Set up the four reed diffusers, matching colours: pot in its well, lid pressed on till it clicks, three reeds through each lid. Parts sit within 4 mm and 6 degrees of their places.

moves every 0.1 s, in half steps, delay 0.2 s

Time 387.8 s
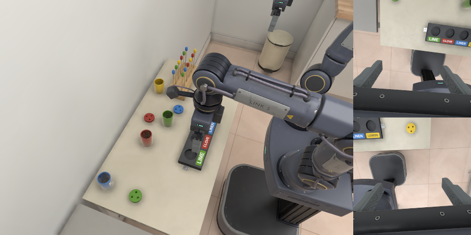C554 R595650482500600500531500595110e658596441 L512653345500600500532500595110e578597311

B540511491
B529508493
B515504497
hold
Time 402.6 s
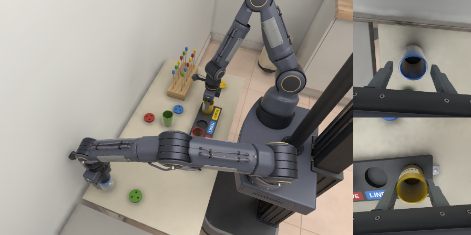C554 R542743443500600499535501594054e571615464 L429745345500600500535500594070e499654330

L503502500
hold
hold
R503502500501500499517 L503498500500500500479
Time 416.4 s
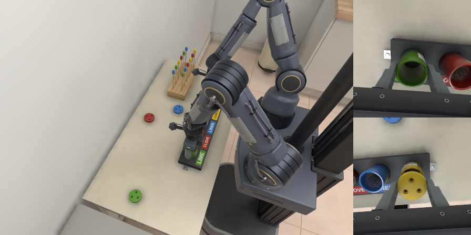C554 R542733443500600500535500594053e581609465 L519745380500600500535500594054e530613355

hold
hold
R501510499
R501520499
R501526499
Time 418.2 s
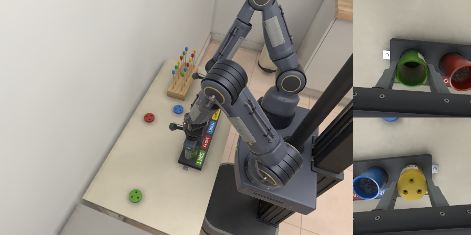C554 R542739443500600500535500594052e575613465 L519745380500600500535500594054e530613355

R501524499
hold
R501522499
R501514499
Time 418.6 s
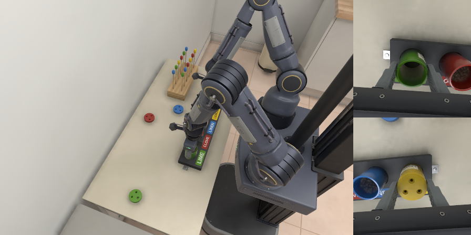C554 R542739443500600500535500594052e575613465 L519745380500600500535500594054e530613356

R503504497
R503502497
hold
hold
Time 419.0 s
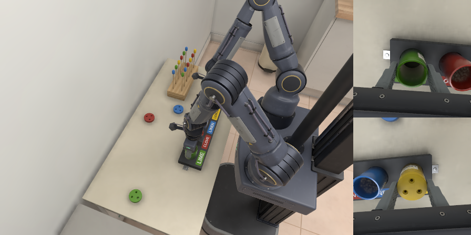C554 R542739443500600500535500594052e575613465 L519745380500600500535500594054e530613355

R501510499
R501518499
R501524499
R501530499
hold
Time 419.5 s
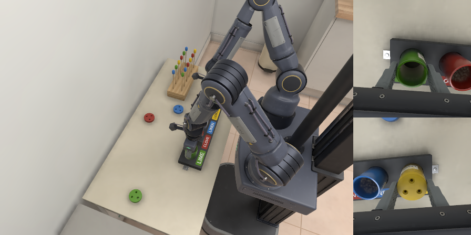C554 R542739443500600500535500594052e575613465 L519745380500600500535500594054e530613356

R501528499
R501516499
R501506499
R501502499
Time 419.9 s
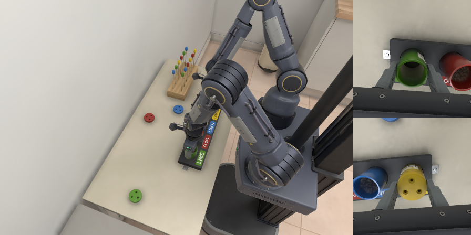C554 R542739443500600500535500594052e575613465 L519745380500600500535500594054e530613355

hold
hold
R501498499
hold
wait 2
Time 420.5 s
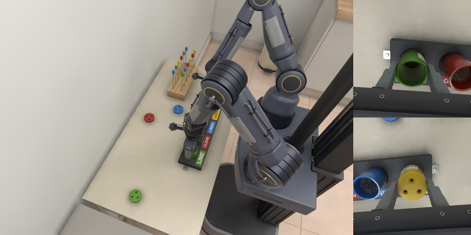C554 R542739443500600500535500594052e575613465 L519745380500600500535500594054e530613355

R501498499500500500518 L501500499500500500516
hold
hold
hold
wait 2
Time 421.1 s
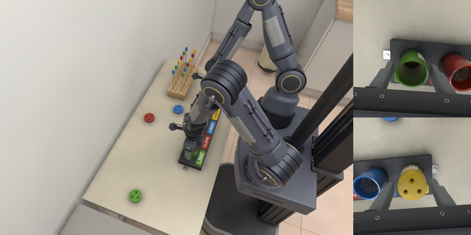C554 R542739443500600500535500594070e575613465 L519745380500600500535500594070e530613355

hold
R501492499 L501480499
R501482499 L501454499
R501470499500496500500 L495430491500492500500
R497462500500492500500 L482416481500482500500
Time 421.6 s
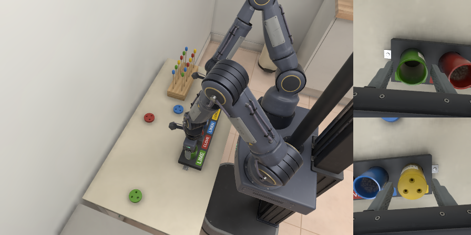C554 R542737443500600500535500594070e577612465 L518741380500600500535500594070e532610352

R483470502501488501500 L457436463500476500500
R469488505500486500500 L434472444500474500500
R455508504500484500500 L419508434500474500500
R445522505500480500500 L417526432500474500500
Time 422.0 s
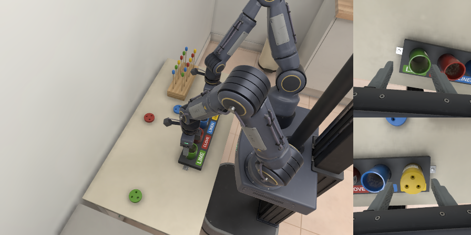C554 R538731444500600500527500596070e580611466 L510728372500600500519500598070e537604338

R440528507500478500500 L419532431500472500500
R439528508500478500500 L419532431500472500500
R437530509501476501500 L417532429500474500500
R439530508501476501500 L419530431500474503500
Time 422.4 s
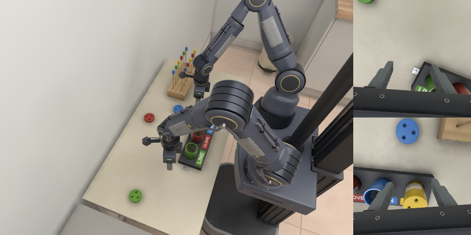C554 R525737445501600500512500599070e570618468 L491734358501600500499500600070e527611332

R439530508500476500500 L417532429500472503500
R440528509499478501500 L420532432499474501500
R447534508500478503500e464554512 L420536432500474500500
R459538506501480501500 L421538437501474501500
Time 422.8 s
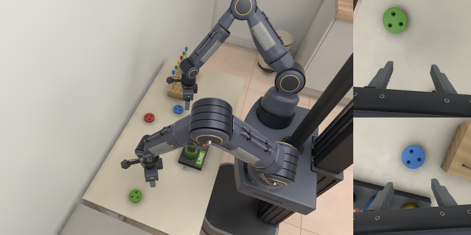C554 R511744447501600500494500600070e561628470 L473741343500600500479500598070e518620327

R476534503500486500500 L444540451500478503500
R491524503 L468540472499486501500
R501514501500498503500 L488526490
L499508499
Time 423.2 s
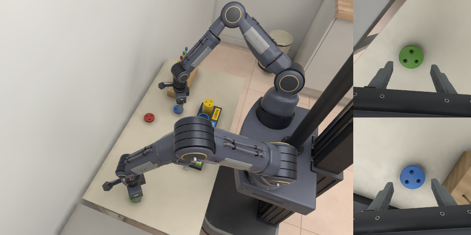C554 R505751448501600500484500599070e556637471 L461750332500600500464500593070e510631324

R503500500500500500500
hold
hold
R501498499
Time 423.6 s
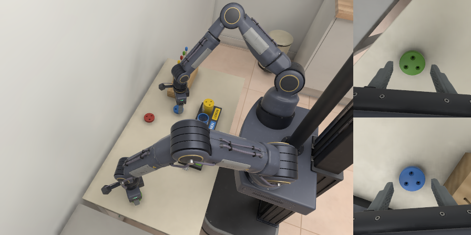C554 R505752448500600500483500599070e556637471 L460752332500600500464500593070e509632324

hold
L503498503500498500500
hold
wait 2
R501512501 L503510500
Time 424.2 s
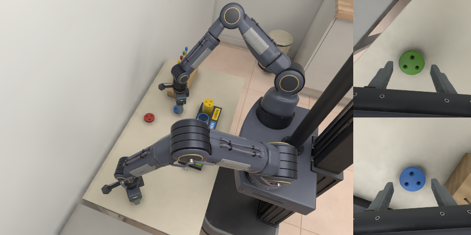C554 R505752448500600500483500599070e555637471 L460752333500600500463500593070e509632324

R500524500 L503524500
R497528500 L503530500
R497526500 L501526499
R501516501 L501514499
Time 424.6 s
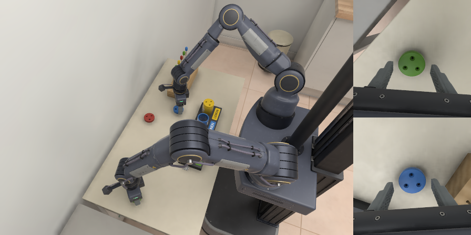C554 R505755448500600500483500599070e553640471 L460755333500600500463500593070e508635325

hold
L503498500
hold
R501500499500500500460
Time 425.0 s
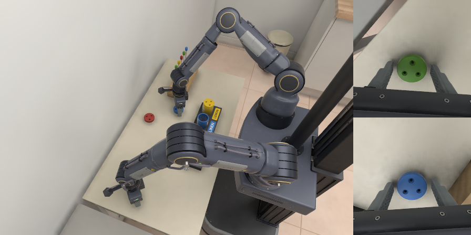C554 R505758448500600500483500599070e553641470 L460758332500600500463500593070e507636325

R501500499500500500460
R503498500500500500460
hold
hold
R501500499500500500460
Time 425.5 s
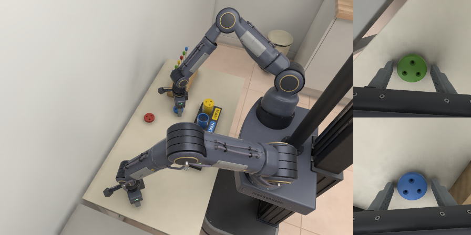C554 R505758448500600500483500599067e553641470 L460758332500600500463500593070e507636325

R501500499500500500490
R503500500500500500490
R503496500500500500490
R506478497500504500500
R513456491500512500500
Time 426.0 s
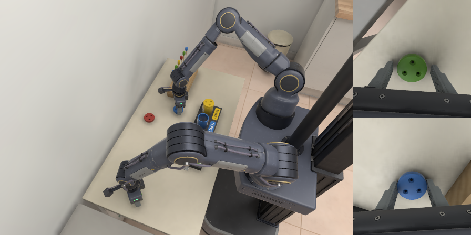C554 R505758448500600500483500599053e553641470 L460758332500600500463500593070e507636325

R532436473500520500500
R551426455500528500500
R564424446500532500500
R568430441500532500500
